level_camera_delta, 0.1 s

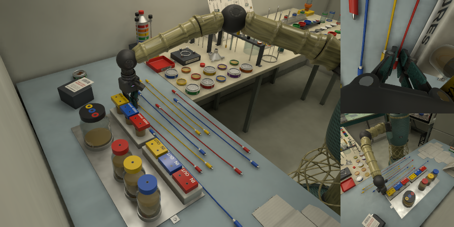R -174 719 960, 0 100 1, -79 0 -62, 11. Camera 737, 1 63 78, 100 -1 0

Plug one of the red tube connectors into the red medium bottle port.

R500499499500500500489
